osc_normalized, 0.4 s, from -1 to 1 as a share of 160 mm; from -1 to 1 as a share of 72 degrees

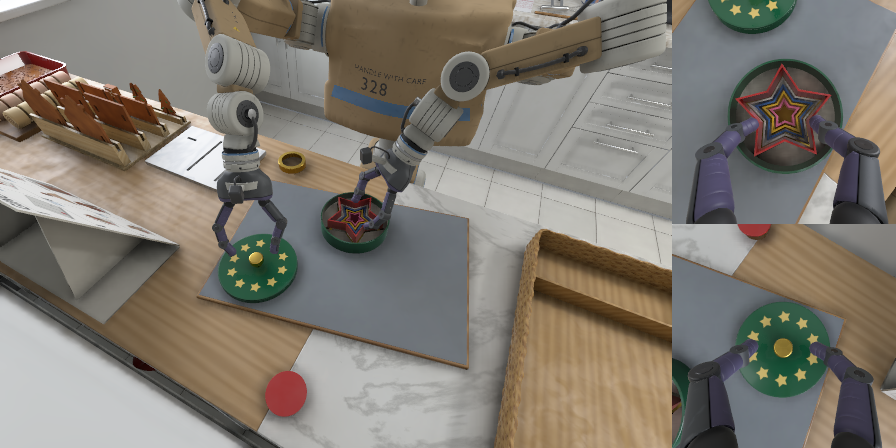R 592 -166 936, 45 18 -88, 38 -93 0, 61, tips 0 -39 146, 0 38 147. L 421 0 918, 28 -40 -87, -82 -58 0, 59, tips 0 38 146, 0 -38 146. Base. Camera 877 85 1427, -61 -19 -77, -31 95 1

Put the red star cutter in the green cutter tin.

[0.000, 0.000, 0.000, 0.000, 0.000, 0.000, 0.04, 0.000, 0.000, 0.000, 0.000, 0.000, 0.000, -0.002, -0.001, -0.084, 0.000, 0.000, 0.000, 0.30, 0.000, 0.000, 0.000, 0.000, 0.000, 0.000, 0.000, 0.000, 0.000]
